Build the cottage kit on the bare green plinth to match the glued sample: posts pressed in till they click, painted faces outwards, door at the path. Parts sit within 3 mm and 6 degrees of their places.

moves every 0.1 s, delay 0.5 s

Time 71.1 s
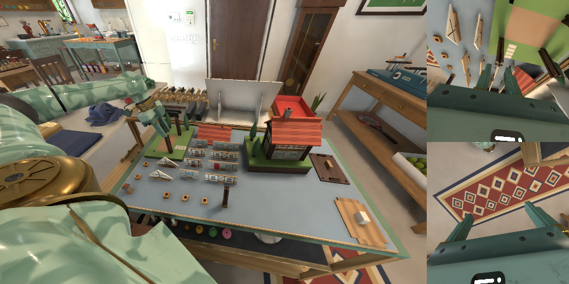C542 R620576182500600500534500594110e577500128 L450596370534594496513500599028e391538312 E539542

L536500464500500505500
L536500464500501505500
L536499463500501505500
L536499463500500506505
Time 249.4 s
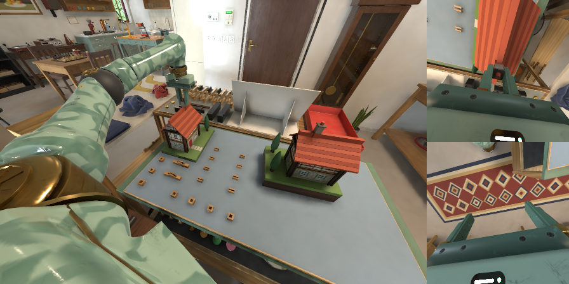C542 R620576182500600500534500594110e576500128 L467578402501600500406501534021e430534340 E539542

L500485499
L500477498
L499475492500500500505
L498482481
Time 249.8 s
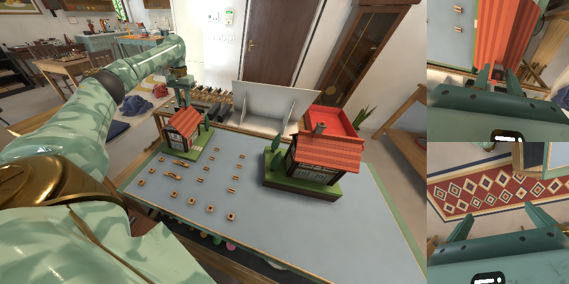C542 R620576182500600500534500594110e576500128 L466578402501600499406502534034e431534340 E539542

L496491470500500500507
L495497460
L494499453500500500507
L495500450
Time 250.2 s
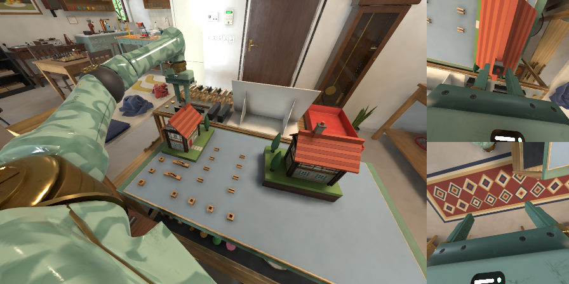C542 R620576182500600500534500594110e576500128 L467572401501600499406502534034e431532340 E539542

L495501454499500500505
L496501459498500500500
L497500468
L498500479
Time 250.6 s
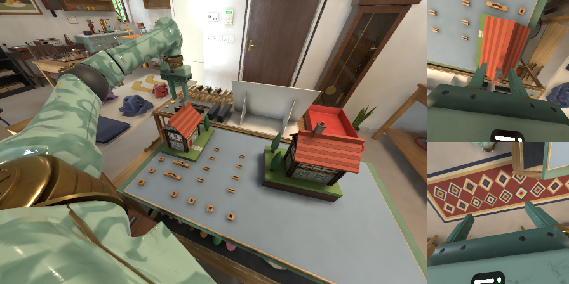C542 R620576182500600500534500594110e576500128 L466567390501600500406501534046e421531336 E539542

L499500488
hold
L499500499499500500505
hold
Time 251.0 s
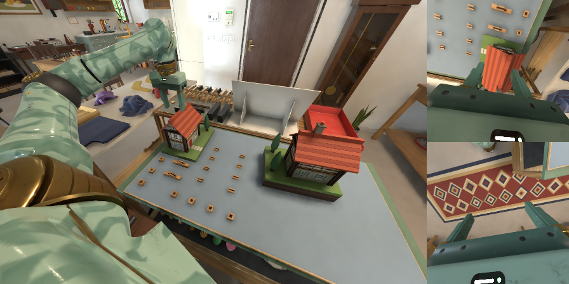C542 R620576182500600500534500594110e576500128 L464567370501600501406501534058e408533328 E539542

hold
L500500500500500500497
hold
hold
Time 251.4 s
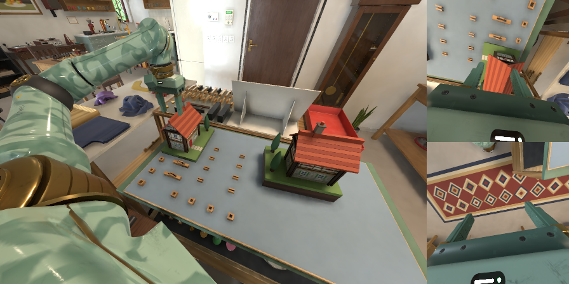C542 R620576182500600500534500594110e576500128 L463567364501600500406501534058e405534326 E539542

hold
hold
hold
hold
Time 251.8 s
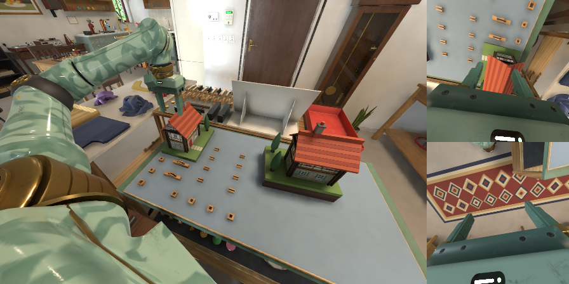C542 R620576182500600500534500594110e576500128 L463567364501600499406501534060e405534326 E539542

hold
hold
hold
hold
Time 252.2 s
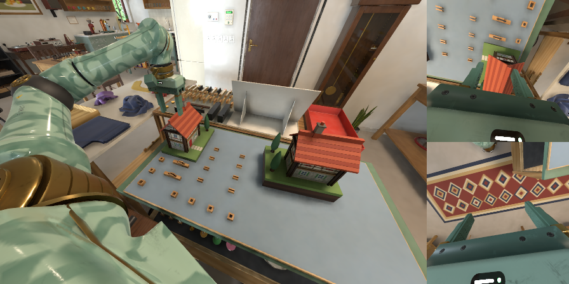C542 R620576182500600500534500594110e576500128 L463567364501600499406501534060e405534326 E539542

hold
hold
hold
hold
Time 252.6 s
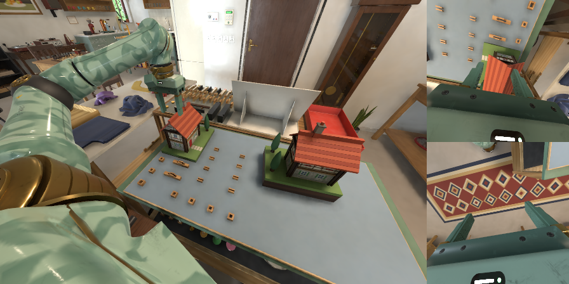C542 R620576182500600500534500594110e576500128 L463567364501600499406501534060e405534326 E539542

done
